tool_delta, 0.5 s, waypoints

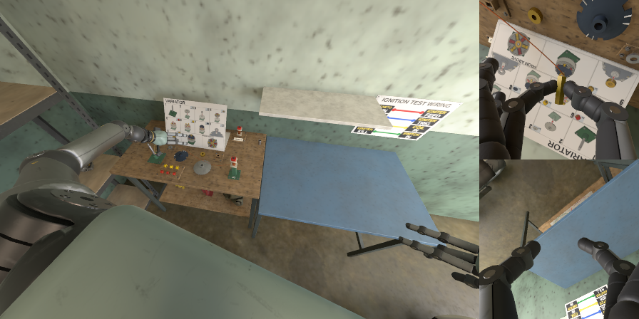R 502 466 34, 0 98 22, -71 -15 68, 46, tips 0 -32 145, 23 103 129, 0 31 147, -23 103 129. L -379 670 658, 41 74 54, -91 36 20, 3, tips 0 13 143, 23 -77 146, 0 -7 146, -23 -77 145. Base. Head 23 52. Camera 1651, 0 79 61, 100 0 0

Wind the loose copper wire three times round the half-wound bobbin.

R500500500500500500501t500499500i500500500m500500500r500500500 L406435583480489536497t500470482m500546460 B500500500 E500500
